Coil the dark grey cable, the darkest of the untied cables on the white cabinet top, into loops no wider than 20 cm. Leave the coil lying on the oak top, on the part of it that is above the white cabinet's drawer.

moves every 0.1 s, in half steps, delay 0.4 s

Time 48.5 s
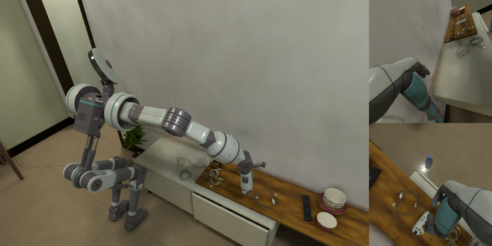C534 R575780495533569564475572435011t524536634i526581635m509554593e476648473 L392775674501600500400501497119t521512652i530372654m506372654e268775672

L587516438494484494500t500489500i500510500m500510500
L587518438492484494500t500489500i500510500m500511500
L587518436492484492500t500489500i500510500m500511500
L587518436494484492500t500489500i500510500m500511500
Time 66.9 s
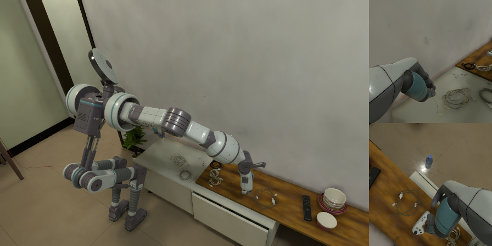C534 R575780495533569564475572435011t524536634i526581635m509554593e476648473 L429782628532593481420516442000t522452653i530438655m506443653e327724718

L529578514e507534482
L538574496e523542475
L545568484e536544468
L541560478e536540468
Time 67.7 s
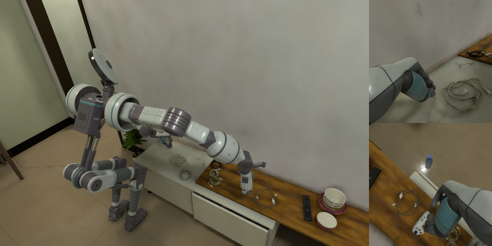C534 R575780495533569564475572435011t524536634i526581635m509554593e476648474 L442816633532593481420516442000t522452653i530438655m506443653e328740710

hold
L500500500
hold
hold
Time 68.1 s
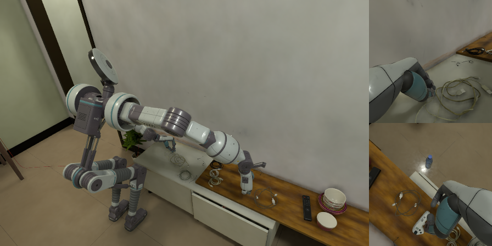C534 R575780495533569564475572435011t524536634i526581635m509554593e476648473 L447822631532593481420516442000t522452653i530438655m506443653e332743707

hold
hold
hold
hold
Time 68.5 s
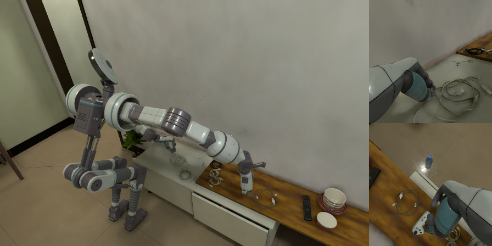C534 R575780495533569564475572435011t524536634i526581635m509554593e476648473 L447822630532593481420516442000t522452653i530438655m506443653e332744706

hold
hold
hold
hold
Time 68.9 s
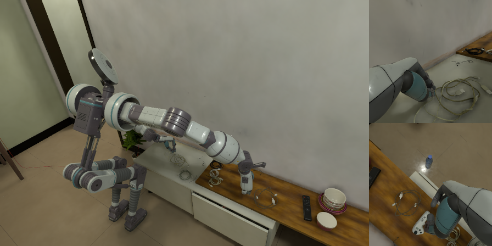C534 R575780495533569564475572435011t524536634i526581635m509554593e476648473 L447822630532593481420516442000t522452653i530438655m506443653e332744706

hold
hold
hold
hold
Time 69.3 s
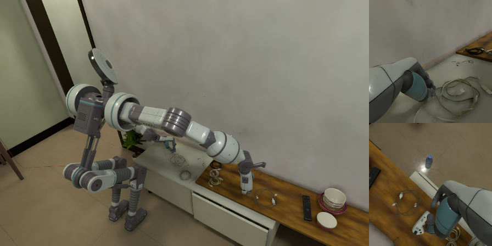C534 R575780495533569564475572435011t524536634i526581635m509554593e476648473 L447822630532593481420516442000t522452653i530438655m506443653e332744706

Lt500492497i500504498m500495500
Lt500507499i500488501m499481502
Lt500521501i501474501m498467505
Lt500524500i500470500m500477501
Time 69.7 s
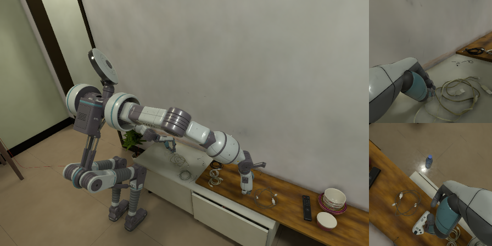C534 R575780495533569564475572435011t524536634i526581635m509554593e476648473 L447822630532593481420516442000t522452653i530438655m506443653e332744706

Li500480499m501485499
Li499491499m501493498
hold
Li500499500
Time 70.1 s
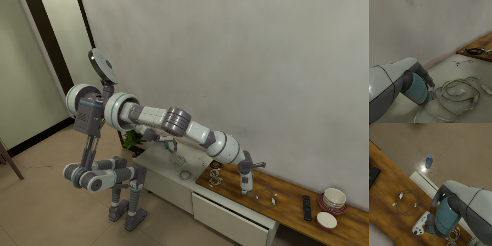C534 R575780495533569564475572435011t524536634i526581635m509554593e476648473 L447822630532593481420516442024t522464654i530422656m505418657e332744706

hold
hold
hold
hold
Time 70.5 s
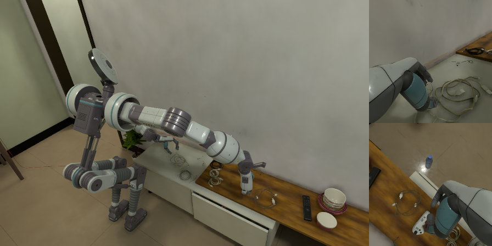C534 R575780495533569564475572435011t524536634i526581635m509554593e476648473 L447822630532593481420516442049t521477653i530408655m506408655e332744706

hold
hold
hold
hold
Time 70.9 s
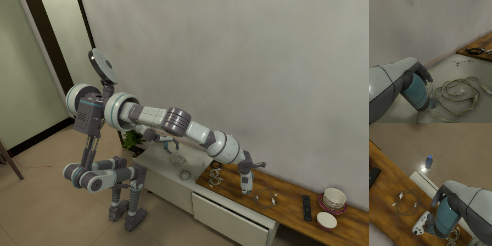C534 R575780495533569564475572435011t524536634i526581635m509554593e476648473 L447822630532593481420516442049t521477653i530408655m506408655e332744706

hold
hold
L496490502
L492474506
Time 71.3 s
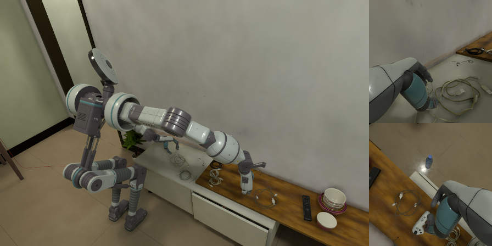C534 R575780495533569564475572435011t524536634i526581635m509554593e476648473 L447822630532593481420516442049t521477653i530408655m506408655e332744706

L484452509e491472522
L478434509e488460529
L472420503e488458529
L470414492e491460524
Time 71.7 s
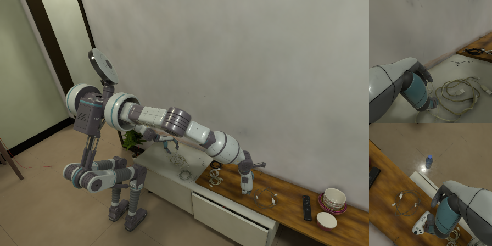C534 R575780495533569564475572435011t524536634i526581635m509554593e476648473 L446821631532593481420516442049t521477653i530408655m506408655e332744707

L469414482e497464520
L471420480e501468516
L477436485e503474512
L485452489e504480508
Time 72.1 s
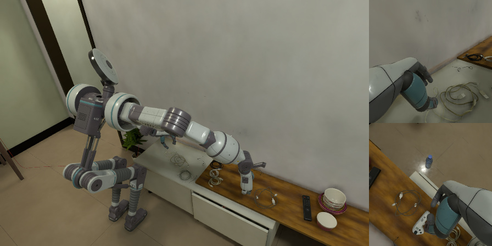C534 R575780495533569564475572435011t524536634i526581635m509554593e476648473 L441806632532593481420516442049t521477653i530408655m506408655e329737712

L490474493
L496490496
hold
hold
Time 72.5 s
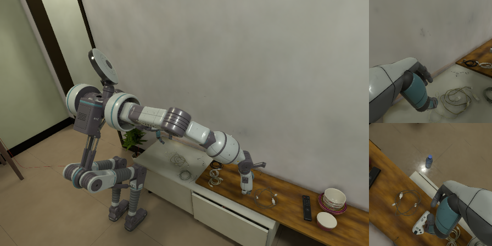C534 R575780495533569564475572435011t524536634i526581635m509554593e476648473 L435791628532593481420516442049t521477653i530408655m506408655e329730715

hold
hold
hold
hold
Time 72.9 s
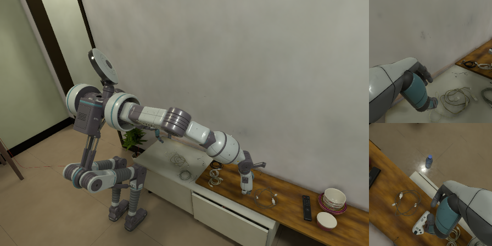C534 R575780495533569564475572435011t524536634i526581635m509554593e476648473 L435788628532593481420516442049t521477653i530408655m506408655e329729716

hold
hold
hold
hold
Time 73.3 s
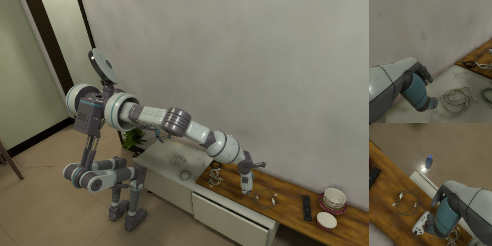C534 R575780495533569564475572435011t524536634i526581635m509554593e476648473 L435788628532593481420516442049t521477653i530408655m506408655e329729716

hold
hold
hold
hold
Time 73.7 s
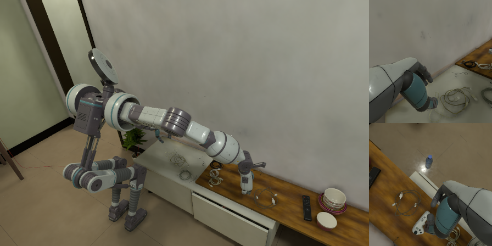C534 R575780495533569564475572435011t524536634i526581635m509554593e476648473 L435788628532593481420516442049t521477653i530408655m506408655e329729716

hold
hold
hold
hold
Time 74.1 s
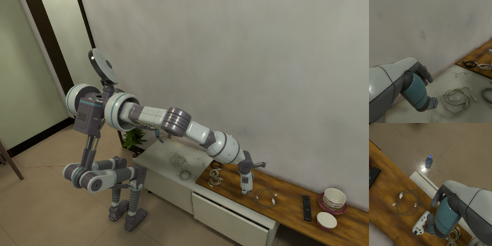C534 R575780495533569564475572435011t524536634i526581635m509554593e476648473 L435788628532593481420516442049t521477653i530408655m506408655e329729716

done
